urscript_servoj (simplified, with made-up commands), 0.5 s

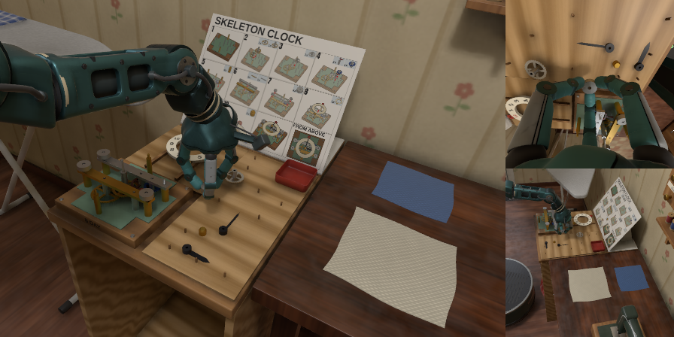R joints -15 9 72 -13 -44 -159, 483 88 832, -1 1 -100, -100 1 1, 19, tips 0 -18 152, 16 9 153, -15 9 152. Torso joints 832. Base. Camera 169 -356 1263, 56 59 -58, 76 -64 9
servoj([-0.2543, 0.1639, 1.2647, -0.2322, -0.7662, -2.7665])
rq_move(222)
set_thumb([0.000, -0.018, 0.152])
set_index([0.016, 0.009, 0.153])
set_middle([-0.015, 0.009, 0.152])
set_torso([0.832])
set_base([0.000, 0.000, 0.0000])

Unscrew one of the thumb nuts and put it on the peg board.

servoj([-0.2236, 0.2833, 0.8940, -0.4012, -0.5433, -2.5403])
rq_move(249)
set_thumb([0.000, -0.009, 0.148])
set_index([0.008, 0.001, 0.148])
set_middle([-0.009, 0.002, 0.148])
set_base([0.000, 0.000, 0.0001])
